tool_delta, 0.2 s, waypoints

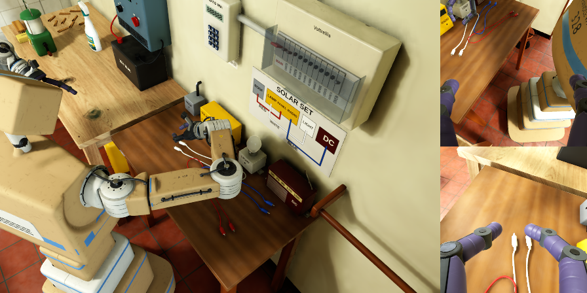R -162 975 952, -62 58 53, 59 -11 80, 26, tips 0 -22 146, 0 21 147. L -566 793 918, 71 59 -39, -39 -12 -91, 126, tips 0 75 146, 0 -74 147. Base. Camera 1140, 0 75 67, 100 0 0

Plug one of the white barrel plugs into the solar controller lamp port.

R478523541499503508501t500500500i500500500 L500500500500500500500 B500500500
